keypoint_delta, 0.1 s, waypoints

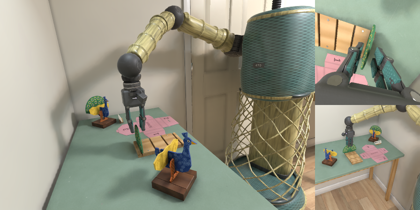R -102 260 609, 0 100 0, -95 0 -31, 30. Camera 373, -2 29 96, 100 8 0

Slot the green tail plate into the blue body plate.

R500519500
